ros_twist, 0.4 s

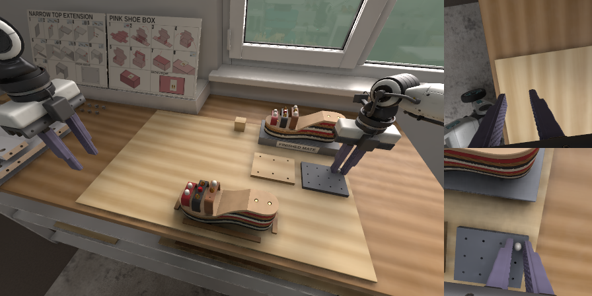R 574 -271 34, 0 0 -100, -6 -100 0, 18. L 387 399 151, 0 0 -100, 100 -6 0, 40. Base. Camera 150 15 480, 70 13 -70, 19 -98 0

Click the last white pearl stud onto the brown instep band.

right_twist: {linear: {x: 0.000, y: 0.000, z: 0.000}, angular: {x: 0.00, y: 0.00, z: 0.00}}
right_gripper: {position: 0.000}
left_twist: {linear: {x: 0.000, y: 0.000, z: 0.000}, angular: {x: 0.00, y: 0.00, z: 0.00}}
left_gripper: {position: 0.040}
cmd_vel: {linear: {x: 0.000, y: 0.000}, angular: {z: 0.000}}
